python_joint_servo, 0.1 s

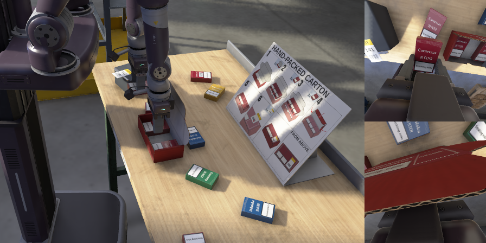R joints 0 21 54 98 -2 6 -11, 348 -189 83, 1 0 -100, 21 -98 1, 0. L joints -39 30 28 118 -2 5 57, 284 7 119, 0 0 -100, 26 -96 0, 54. Torso joints 853. Base. Camera 296 -1155 858, 10 79 -61, 99 -8 7
right.servo_j([0.001, 0.369, 0.943, 1.719, -0.027, 0.097, -0.187])
right.gripper.move(0.000)
left.servo_j([-0.689, 0.518, 0.489, 2.052, -0.038, 0.085, 0.993])
left.gripper.move(0.054)
torso.move(0.853)
base.move(0.000, 0.000, 0.000)

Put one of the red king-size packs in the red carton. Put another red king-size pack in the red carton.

right.servo_j([0.193, 0.327, 0.920, 1.770, 0.014, 0.118, -0.210])
right.gripper.move(0.040)
left.servo_j([-0.825, 0.603, 0.445, 1.939, 0.016, 0.159, 1.074])
left.gripper.move(0.051)
